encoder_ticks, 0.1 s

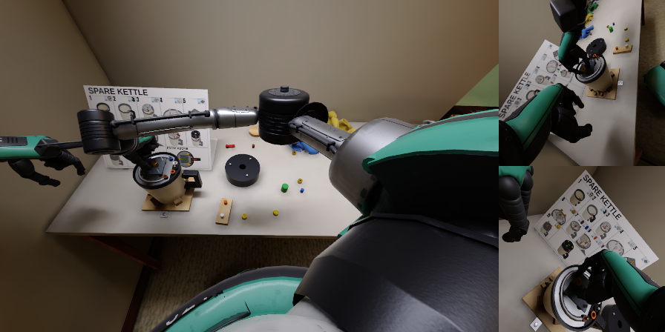R joints 77 14 -84 89 37 -91 88, 528 33 170, 1 -2 -100, 97 -25 2, 10, tips 8 28 125, 23 61 125, 7 45 70, -10 41 62, -22 40 56. L joints 68 46 -58 76 101 -77 -58, 545 202 197, 1 0 -100, -16 99 0, 22, tips 15 -21 124, 15 -73 125, 6 -43 74, -10 -40 66, -21 -39 60. Torso joints 317. Base. Head -32 48. Camera 91 -41 567, 52 -35 -77, -53 -85 3
2929,2203,1089,3064,2465,1009,3044,10,8,28,125,23,61,125,7,45,70,-10,41,62,-22,40,56,2817,2571,1390,2916,3191,1166,1385,22,15,-21,124,15,-73,125,6,-43,74,-10,-40,66,-21,-39,60,317,0,0,2048,1684,2595

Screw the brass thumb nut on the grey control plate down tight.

2929,2203,1089,3064,2465,1009,3044,0,3,36,125,27,54,125,7,45,70,-10,41,61,-22,40,56,2817,2571,1390,2916,3192,1166,1385,22,15,-21,124,15,-71,126,6,-43,74,-10,-40,65,-22,-40,59,317,0,0,2048,1684,2595
